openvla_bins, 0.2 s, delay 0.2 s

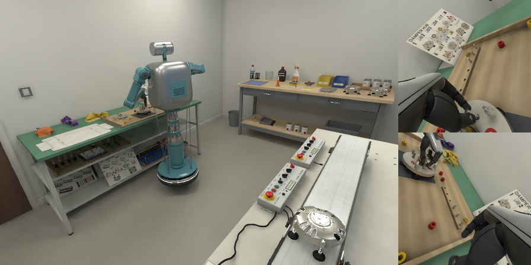R -339 -485 2531, 4 91 41, -99 0 11, 24, tips 15 19 124, 15 74 125, 7 43 74. L -598 -304 2335, 5 91 41, 15 39 -91, 0, tips 15 -37 124, 16 -58 125, 6 -44 67. Base. Camera 739, -4 -91 -41

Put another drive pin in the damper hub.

128 128 128 128 128 128 65 128 128 128 128 128 128 128 128 128 128 128 128 128 128 128 0 128 128 128 128 128 128 128 128 128 128 128 128
